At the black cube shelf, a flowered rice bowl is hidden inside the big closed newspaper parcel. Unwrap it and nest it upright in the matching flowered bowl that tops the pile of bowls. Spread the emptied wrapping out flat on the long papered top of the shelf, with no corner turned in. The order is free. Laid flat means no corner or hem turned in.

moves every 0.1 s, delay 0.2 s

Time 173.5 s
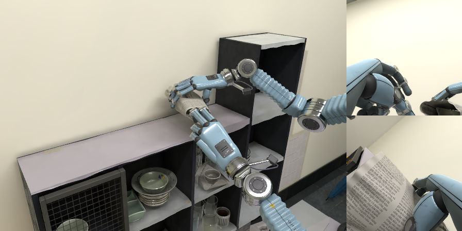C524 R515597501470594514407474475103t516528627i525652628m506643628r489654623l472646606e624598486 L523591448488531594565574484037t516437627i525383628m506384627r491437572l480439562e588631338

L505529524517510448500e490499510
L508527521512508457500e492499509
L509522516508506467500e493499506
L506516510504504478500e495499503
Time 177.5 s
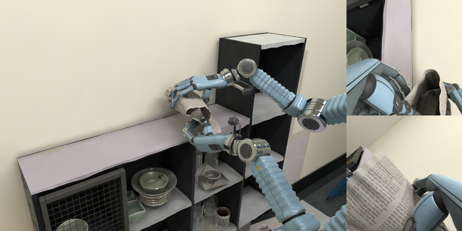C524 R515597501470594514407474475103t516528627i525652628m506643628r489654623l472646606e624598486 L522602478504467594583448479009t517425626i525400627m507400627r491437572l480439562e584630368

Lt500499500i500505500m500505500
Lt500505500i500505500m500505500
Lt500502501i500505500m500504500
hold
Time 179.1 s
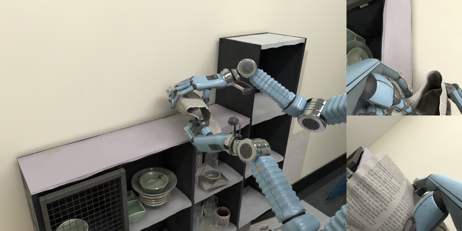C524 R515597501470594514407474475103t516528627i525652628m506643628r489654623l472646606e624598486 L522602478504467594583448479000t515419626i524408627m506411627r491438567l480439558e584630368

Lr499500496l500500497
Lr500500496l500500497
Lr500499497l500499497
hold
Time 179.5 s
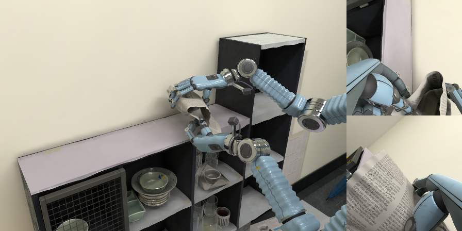C524 R515597501470594514407474475103t516528627i525652628m506643628r489654623l472646606e624598486 L522602478504467594583448479000t515419625i522408627m506411627r491439562l479439554e584630368

R500499500500500499500 L499502499498500504500r499498499l500499498
L496504498495499510500r499498499
L494505496493498513500r499498499
R500500499 L493505496492498514500r500498499
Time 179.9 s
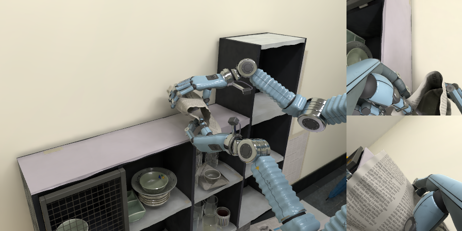C524 R515597501471594514406475475103t516528627i525652628m506643628r489654623l472646606e624598486 L522602478504468595584450479000t515419625i522408627m506411627r491438559l478438551e584630368

L493505496492498515500
L493504496492498515500e494500493
L492504496492498516500
L491502496491498517500
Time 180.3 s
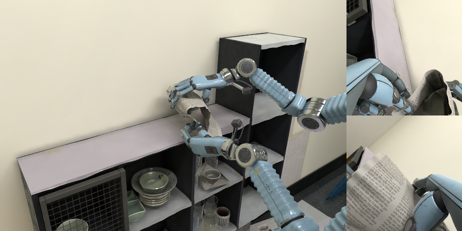C524 R515597501471595514406475475103t516528627i525652628m506643628r489654623l472646606e624597486 L519605477507480598593467486000t515419625i522408627m506411627r491436558l478437551e583630366

L490502495491497517500
L490501494491497518500
L490500494491497518500
L489498495491497518500e495499497
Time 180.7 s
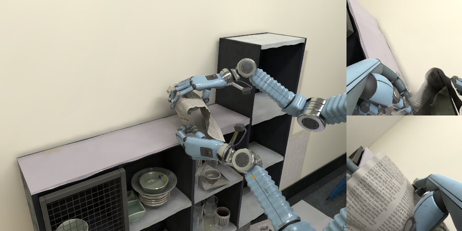C524 R515597501471595514406475475103t516528627i525652628m506643628r489654623l472646606e624597486 L515607475507495600599491493000t515419625i522408627m506411627r491435558l478437551e581630363

L489497495491497519500e488498494
L490496495491497519500e486497493
L491495495491497519500e484496492
L491493496491498520500e484495493
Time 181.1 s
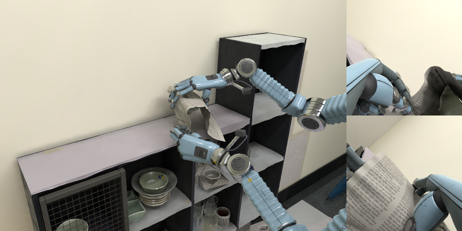C524 R515597501471595514406475475103t516528627i525652628m506643628r489654623l472646606e624598486 L510607473502510599598518496000t515419625i522408627m506411627r491435558l478437551e578630362

L491492496491498519500e488496495
L493491496491497519500e492497497
L494490497490497519500e492497497
L494490497490498519500e490496496
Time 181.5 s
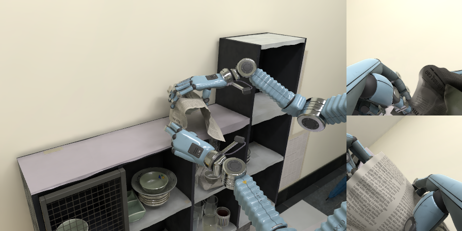C524 R514597501471595514406475475103t516528627i525652628m506643628r489654623l472646606e624597486 L505606471493523597589546495000t515419625i522408627m506411627r491435558l478437551e572628359

L495489497491499519500e487495494
L496489498491499518500
L498490499490499517500
R501500500 L499490499491499517500
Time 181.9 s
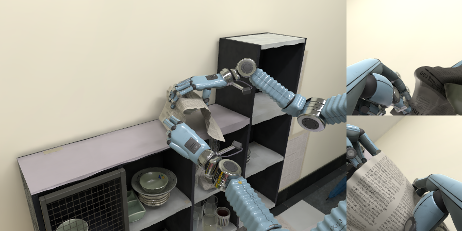C524 R515597501471595514406475475103t516528627i525652628m506643628r489654623l472646606e624598486 L502602470482534592572569489000t515419625i522408627m506411627r491435558l478437551e567626357

R501501500 L499491500491500516500
R500502500 L500493500491500515500
R500503500 L501494500492499515500
R501504500 L501495500492499515500
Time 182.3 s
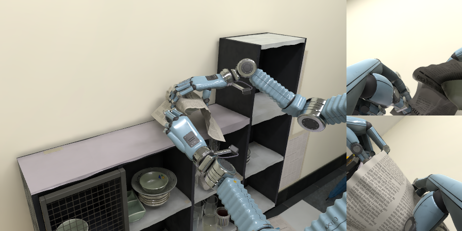C524 R515597501471595514406475475103t516528627i525652628m506643628r489654623l472646606e624598486 L501598469471541587553582479000t515419625i522408627m506411627r491435558l478437551e561623354

R501505500 L502498501492500514500
R500506499 L503500501493500512500
R501506500 L502502501495500508500
R503507502 L503505502498500503500
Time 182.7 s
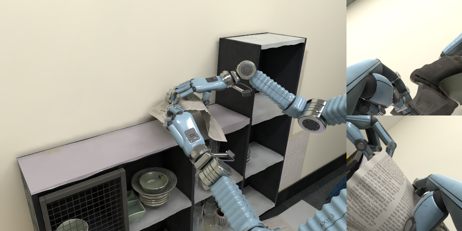C524 R515599501471595514406475475103t516528627i525652628m506643628r489654623l472646606e625599486 L501597470461543581533589468000t515419625i522409627m506410627r491435558l478437551e555620351

R507507505 L507507504
R511506507 L511507507
R514504509 L514506509
R516505510 L516505510
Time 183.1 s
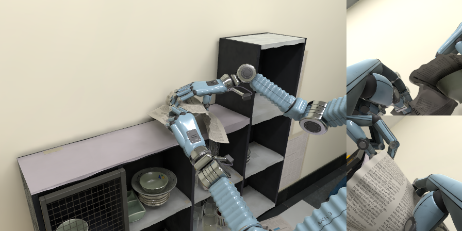C524 R516603502471595514406475475103t516528627i525652628m506643628r489654623l472646606e626600485 L502599471458544579527590465000t515419625i522409627m506410627r491435558l478437551e554619350

R517506511 L516506511
R516506511 L516506511
R513506509 L514506509
R511505507 L511506506
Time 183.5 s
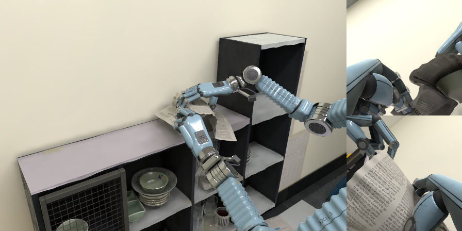C524 R522605506471595514406475475103t516528627i525652628m506643628r489654623l472646606e632602486 L509601475458544579527590465000t515419625i522409627m506410627r491435558l478437551e558621354

R507504504 L506504504
L502502501
hold
L500499499
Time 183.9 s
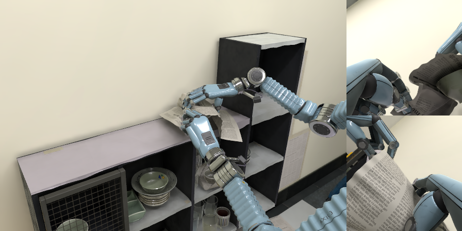C524 R527608510471595514406475475103t516528627i525652628m506643628r489654623l472646606e636603487 L513604478458544579527590465000t515419625i522409627m506411627r491435558l478437551e560623356

hold
hold
hold
hold
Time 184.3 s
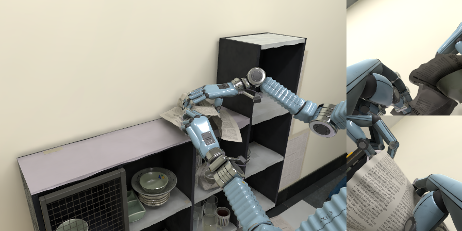C524 R527608510471595514406475475103t516528627i525652628m506643628r489654623l472646606e636603487 L513604478458544579527590465000t515419625i522409627m506410627r491435558l478437551e560623356

R500502500501500497500 L500503499499500500500
R500505500503500494500 L500507500497500499500
R499507499505500491500 L500510500495500497500
R499508499506500489500 L501511500494500496500
R500508499505501489500 L501510500494500497500
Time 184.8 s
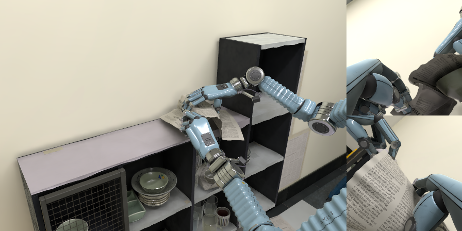C524 R527610510477596517405482474103t516528627i525652628m506643628r489654623l472646606e635602488 L513606478459547578529588462000t515419625i522409627m506410627r491435558l478437551e561623356

R500507500505501490500 L500508500495500498500
R500505500503500494500 L500506500497500498500e504502500
R500503500502500497500 L501504499498500499500e496498497
R500502500 L500502499e496498497
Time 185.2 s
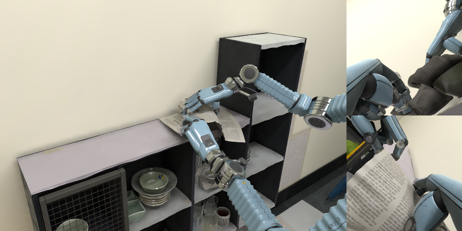C524 R528613510492597524403499474103t516528627i525652628m506643628r489654623l472646606e631598490 L514611479462555574532583455000t515419625i522408627m506410627r491435558l478437551e567626358

hold
hold
hold
hold
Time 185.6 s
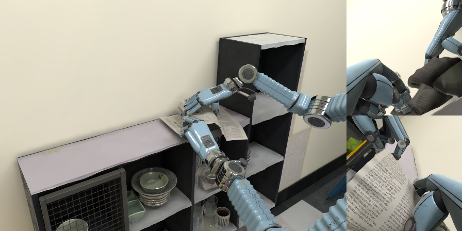C524 R528614510494597525403501474103t516528627i525652628m506643628r489654623l472646606e631597490 L514612479462556574533583454000t515419625i522408627m506410627r491435558l478437551e566626357

R501499500500500500500t500503501i500500501m500499499r500503498l500503499
Rt500490499i500509496m500511497r500510494l500513493
R500499500t500483493i500516491m500521493r500514492l499519487
Rt500484493i500515491m500522493r500513492l500513490
Rt500485492m500516493
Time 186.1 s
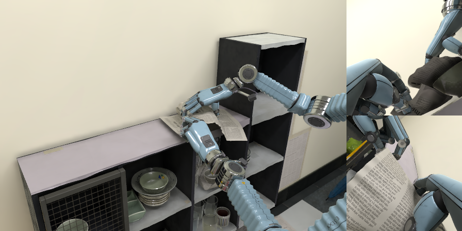C524 R528614510494597525404501474108t516526627i525656627m506647627r489658621l472652603e631597490 L514612479462556574533583454000t515419625i522408627m506411627r491435558l478437551e566626357

Rt499483494l500503497
L501500500
hold
Rt500496497
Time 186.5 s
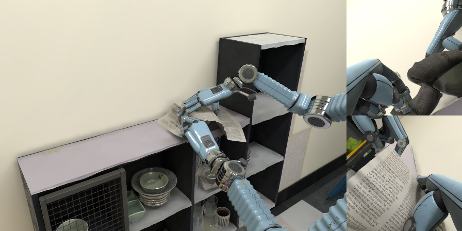C524 R528614510494597525403501474108t518523626i525670618m507670618r489671613l472666592e631597490 L514612478462556573533583454000t515419625i522408627m506411627r491435558l478437551e566626357

Rt500497497
Rt500497497
hold
hold
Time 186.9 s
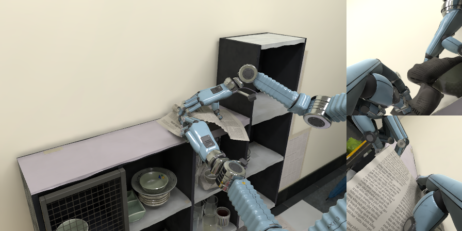C524 R528614510494597525403501474108t517510620i525670618m507671618r489671613l472667591e631597490 L514612478462556573533583454000t515419625i522408627m506411627r491435558l478437551e566626357

hold
R500489500
R500475499
R500466499
R500464499500501500500t500499500
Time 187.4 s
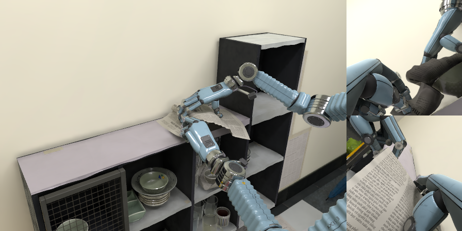C524 R528611510494597525403500474108t517510619i525670618m507671618r489671613l472667591e630596490 L514612478462556573533583454000t515419625i522408627m506411627r491435558l478437551e566626357

R499469493497505503500
R497477484495510506500 L499500499
R496488480495513507500 L491496495499497499500
R496497478494514508500 L481491490498494499500
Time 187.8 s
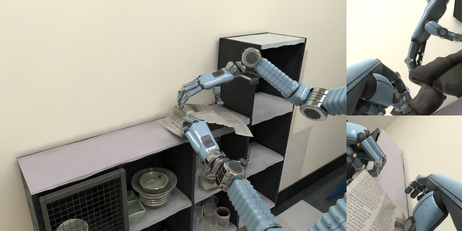C524 R527597508492597523402497479108t517510620i525670618m507671618r489671613l472667591e628591493 L514612478462556573533583454000t515419625i522408627m506411627r491435558l478437551e566626357

R496502478493514508500 L474490487497493498500
R496503478494514508500e499526479 L471490485497492498500e472484488
R496503478494514508500 L469491483498492498500e477485489
R496503478494514508500 L468494481498493499500
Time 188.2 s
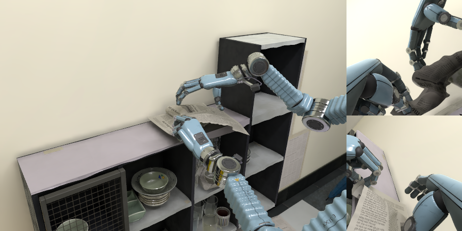C524 R525595498485597516401484502108t517510620i525670618m507671618r489671613l472667591e629599488 L505608474457559568539580455000t515419625i522408627m506411627r491435558l478437551e561623354

R496506478495514508500 L468496479499495500500
R495511478496514508500 L467500477499495500500
R495517478497514508500 L467501476500495500500
R495524480499513508500e504524467 L467501476500496500500e495496491
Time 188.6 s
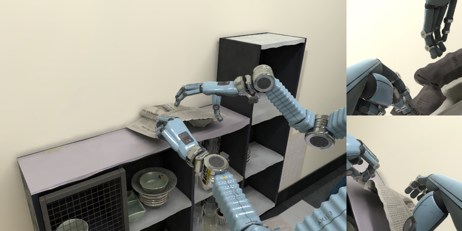C524 R522598488475596513407473525108t517510620i525670618m507671618r489671613l472667591e627609476 L490606465452561563544579457000t515419625i522408627m506411627r491435558l478437551e553618350

R495527483501512507500e509517479 L468503476500497500500e496497493
R495529487502510505500e510510489 L468503477501496500500e502501499
R495528489502509504500e508507492 L470504479502497501500
R496525490502508504500e505506493 L472505481502498502500
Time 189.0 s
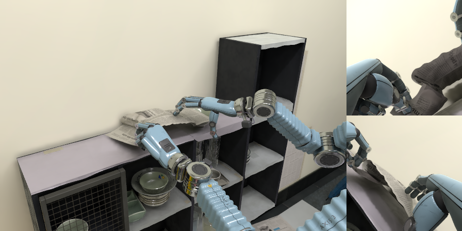C524 R520608480467593517418463543108t517510620i525670618m507671618r489671613l472667591e629619463 L475607454449561560546579459000t515419625i522408627m506411627r491435558l478437551e551616346

R498516493502505502500e503503495 L473509481502498501500e533521546
R499506498 L475513481502498500500e529513551
L479512484503499501500e513503538
L481510486503499501500e500497523
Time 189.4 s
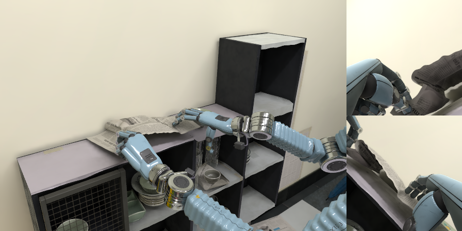C524 R518617477465591523424458549108t517510620i525670618m507671618r489671613l472667591e632622460 L462610446447559561546581463000t515419625i522408627m506411627r491435558l478437551e560623357

L487505490
L495500496501499500500
hold
hold
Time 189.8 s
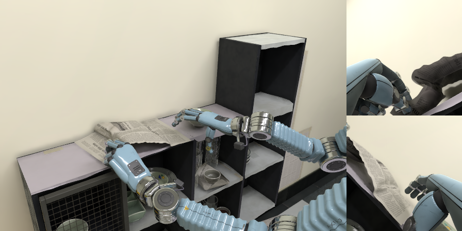C524 R518617477465591523424458549108t517510620i525670618m507671618r489671613l472667591e632622460 L456614441446556562546582466000t515419625i522408627m506411627r491435558l478437551e563623368

hold
R498510497
R495520495e503501500
R494523496e503499506
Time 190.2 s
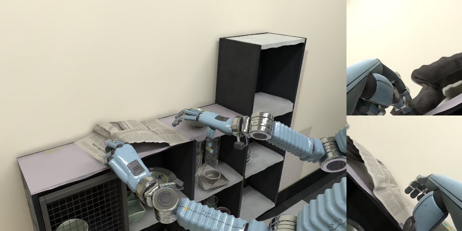C524 R518617477465591523424458549108t517510620i525670618m507671618r489671613l472667591e631622460 L456614441445556562546582466000t515419625i522408627m506411627r491435558l478437551e563622368

R496520498e503500503
R498516498e503502498
R500511499
R501507499
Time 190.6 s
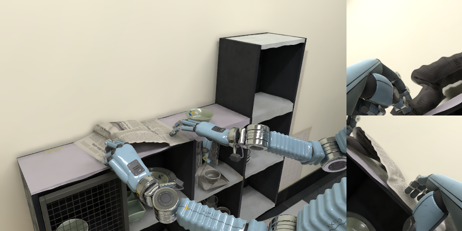C524 R516627475465591523424458549108t517510620i525670618m507671618r489671613l472667591e632622460 L456614441445556562546582466000t515419625i522408627m506411627r491435558l478437551e563623368

Ri500499500 L499500499
Rm500499501 L493501495501499501500
Ri500498501m500498501 L487501491502498501500
L484501490503497501500
